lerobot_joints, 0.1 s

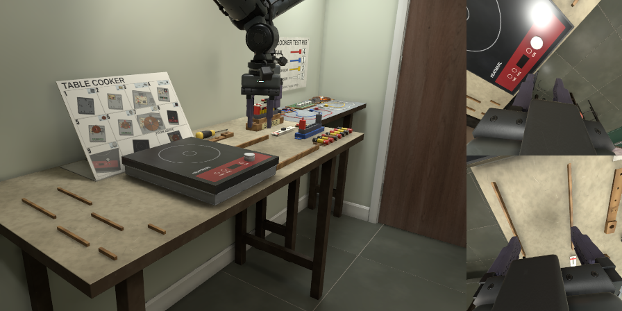R joints 63 41 -99 95 -64 -23 60, 406 -223 983, 0 -1 -100, 98 -18 0, 94. L joints 61 20 -107 104 -70 -32 102, 293 65 982, -1 1 -100, -94 -34 0, 38. Torso joints 680. Base. Camera -86 944 1195, 44 -85 -30, -89 -46 2
{"right_j1.pos": 62.5, "right_j2.pos": 41.5, "right_j3.pos": -99.0, "right_j4.pos": 95.0, "right_j5.pos": -64.0, "right_j6.pos": -22.6, "right_j7.pos": 60.3, "right_grip.pos": 100, "left_j1.pos": 61.3, "left_j2.pos": 20.1, "left_j3.pos": -106.9, "left_j4.pos": 103.6, "left_j5.pos": -70.3, "left_j6.pos": -32.1, "left_j7.pos": 102.1, "left_grip.pos": 40, "t1.pos": 679.6, "forward.pos": 0.0, "left.pos": 0.0, "turn_left.pos": 0.0}

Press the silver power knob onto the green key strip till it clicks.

{"done": true}
